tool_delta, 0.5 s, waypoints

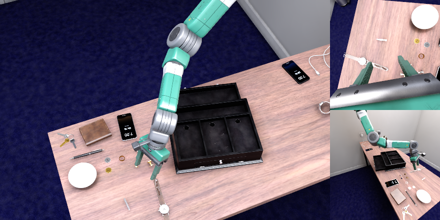R -84 1381 739, -31 90 -31, -70 0 71, 71. Base. Camera 2254, -1 81 59, 100 1 0

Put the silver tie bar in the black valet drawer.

R500499500 B615572394
